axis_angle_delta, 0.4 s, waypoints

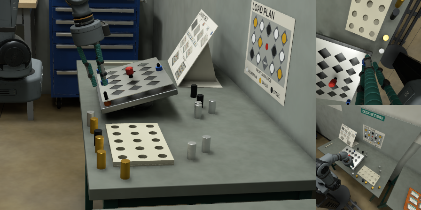R 355 -106 967, 26 -1 -97, -44 -89 -12, 29. Base. Camera 224 -1792 1483, 18 93 -33, 98 -18 5

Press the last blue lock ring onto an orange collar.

position: -0.1 1.2 -2.3; rotation: 0.48 -0.52 0.70 0.7; gripper: 1.5
